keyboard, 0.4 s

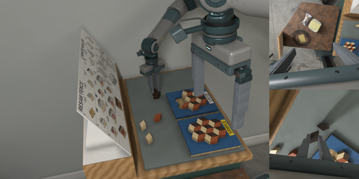R -3 855 1252, 0 100 0, 82 0 57, 26. L 133 406 504, 0 100 0, -39 0 92, 128. Base. Camera 955, -7 56 83, 99 13 0

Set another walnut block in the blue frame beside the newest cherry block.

R> d39 s18 q17 x12
